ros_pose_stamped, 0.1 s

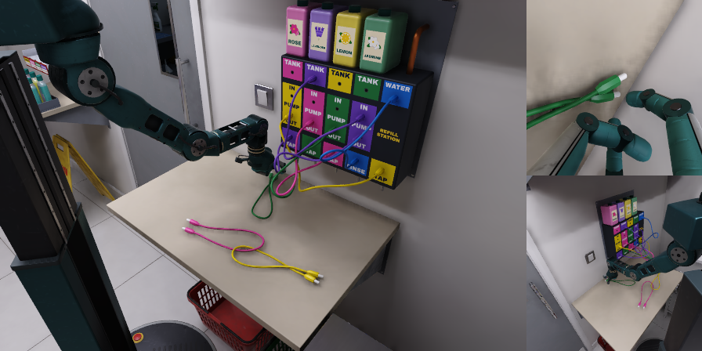R 554 334 936, 51 35 -78, 65 44 62, 37, tips 0 29 106, 22 13 152, -22 13 152. Base. Camera 338 -815 1713, 12 82 -56, 99 -16 -2
pose: {position: {x: 0.5545, y: 0.3337, z: 0.9359}, orientation: {x: 0.443, y: 0.834, z: 0.290, w: 0.153}}
gripper: {position: 0.0370}
thumb: {thumb_x: 0.0000, thumb_y: 0.0294, thumb_z: 0.1063}
index: {index_x: 0.0221, index_y: 0.0128, index_z: 0.1520}
middle: {middle_x: -0.0221, middle_y: 0.0127, middle_z: 0.1521}
base: {forward: 0.0000, left: 0.0000, turn_left: 0.000}

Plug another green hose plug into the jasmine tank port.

pose: {position: {x: 0.5596, y: 0.3400, z: 0.9183}, orientation: {x: 0.485, y: 0.808, z: 0.288, w: 0.170}}
gripper: {position: 0.0371}
thumb: {thumb_x: 0.0000, thumb_y: 0.0294, thumb_z: 0.1056}
index: {index_x: 0.0226, index_y: 0.0132, index_z: 0.1514}
middle: {middle_x: -0.0222, middle_y: 0.0131, middle_z: 0.1516}
